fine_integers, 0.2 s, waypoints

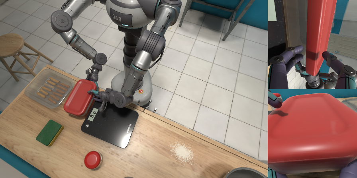R 429 -36 24, 95 11 -29, 12 -99 0, 72, tips 0 -43 96, 8 41 97, -8 40 97. L 443 15 61, 12 -90 -42, 5 -42 91, 28, tips 0 21 96, 8 -19 96, -8 -19 96. Camera 601 305 657, -40 -20 -89, -44 90 0
42937,-3573,2373,-24625,-1531,-18322,7184,0,-4293,9631,760,4078,9697,-760,3965,9704,44335,1522,6120,20029,1208,860,2836,0,2077,9593,760,-1892,9632,-760,-1886,9638

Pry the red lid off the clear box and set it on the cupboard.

42883,-3633,2246,-24633,-1522,-18311,5484,0,495,8521,760,113,9101,-760,3,9004,44365,1614,6252,20571,1279,768,1958,0,1596,9584,760,-1499,9643,-760,-1425,9659
